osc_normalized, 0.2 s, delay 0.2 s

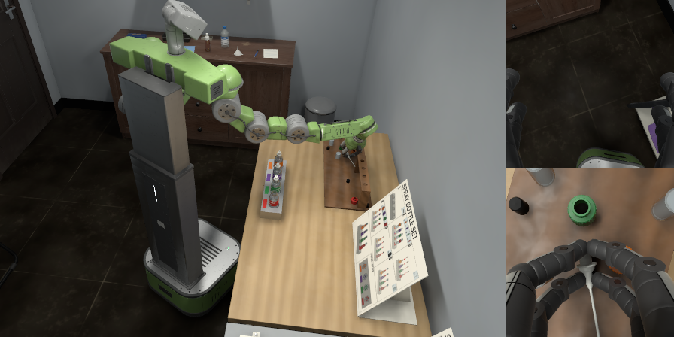R 570 -549 33, 29 32 -90, 73 -69 -1, 0, tips 18 -8 146, 18 5 146, -18 9 147, -18 -12 146. L 498 217 104, 58 9 -81, 15 -99 0, 126, tips 18 74 147, 18 -74 147, -18 -74 147, -18 74 147. Base. Camera -976 -1109 1254, 62 45 -65, 60 -80 2

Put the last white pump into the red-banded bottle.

[0.003, 0.001, 0.023, 0.000, 0.000, 0.000, 1.00, 0.000, 0.000, 0.000, 0.000, 0.000, 0.000, 0.000, 0.000, 0.000, 0.000, 0.000, 0.000, 0.000, 0.000, 0.000, 0.000, 0.000, 0.000, -1.00, 0.000, 0.000, 0.000, 0.000, 0.000, 0.000, 0.000, 0.000, 0.000, 0.000, 0.000, 0.000, 0.000, 0.000, 0.000]
